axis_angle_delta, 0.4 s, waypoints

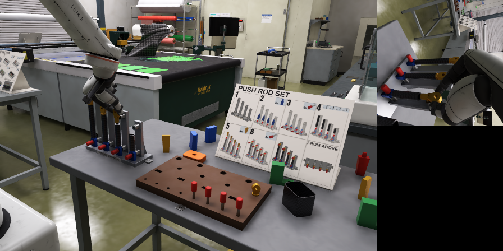R 629 219 167, 64 0 -77, 1 100 2, 8, tips 21 45 176, 22 85 178, 9 64 89, -15 61 80, -31 60 72. Base. Camera -53 -539 462, 79 51 -33, 55 -83 2

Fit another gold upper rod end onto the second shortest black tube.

position: 0.1 -0.1 -0.4; rotation: 0.98 -0.17 0.05 0.5; gripper: 0.0; thumb: 0.1 1.3 -0.4; index: 0.2 -1.4 -0.4; middle: 0.0 0.0 0.0; ring: 0.0 0.0 0.1; little: 0.1 0.0 0.0
base: 0.0 0.0 0.0
